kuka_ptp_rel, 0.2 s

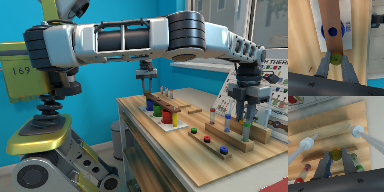R joints 93 27 -109 48 -76 78 -164, 598 -263 85, 0 0 -100, 6 -100 0, 25. L joints 96 51 -101 114 -89 82 137, 402 196 110, 0 0 -100, -97 26 0, 25. Torso joints 367. Base. Camera 144 -662 325, 26 93 -26, 96 -28 -5

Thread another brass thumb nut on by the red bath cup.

R: PTP_REL {A1 3.83, A2 0.74, A3 0.98, A4 1.41, A5 0.36, A6 3.99, A7 0.61}
R: GRIP(15.2)
L: GRIP(15.4)
